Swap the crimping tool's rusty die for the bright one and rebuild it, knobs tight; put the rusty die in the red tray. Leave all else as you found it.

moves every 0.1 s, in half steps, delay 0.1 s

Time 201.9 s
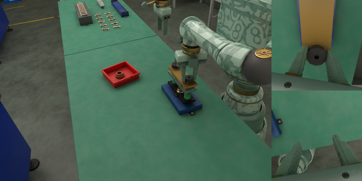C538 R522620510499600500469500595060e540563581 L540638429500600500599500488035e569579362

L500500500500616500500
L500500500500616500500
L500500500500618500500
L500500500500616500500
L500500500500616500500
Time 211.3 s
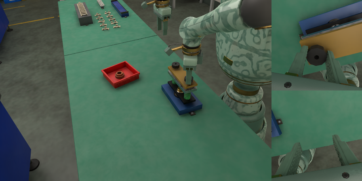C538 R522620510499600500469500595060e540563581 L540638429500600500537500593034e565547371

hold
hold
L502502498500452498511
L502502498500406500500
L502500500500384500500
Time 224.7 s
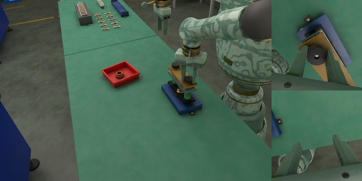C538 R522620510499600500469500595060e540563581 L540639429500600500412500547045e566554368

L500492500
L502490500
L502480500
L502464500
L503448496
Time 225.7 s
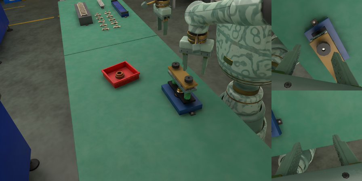C538 R522620510500600500469500595060e540563581 L545623420499600500411499546059e575544359

L551486416
L549488420
L540490434
L530492451
L518496471
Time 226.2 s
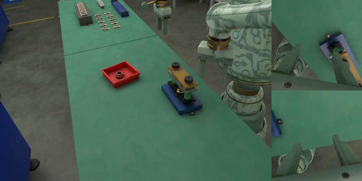C538 R522620510499600500469500595060e540563581 L555620403499600500411499546059e591542346

L509498484
L505500493
hold
hold
hold
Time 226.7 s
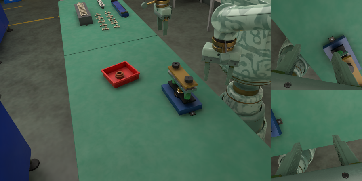C538 R522620510499600500469500595060e540563581 L557620400500600500411500546059e596542343

hold
hold
L500500500
hold
hold
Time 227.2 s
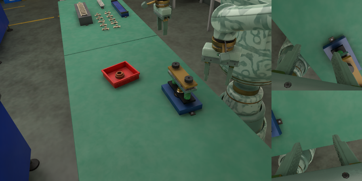C538 R522620510499600500469500595060e540563581 L557620400500600500411500546059e596542343

hold
hold
hold
hold
hold
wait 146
done
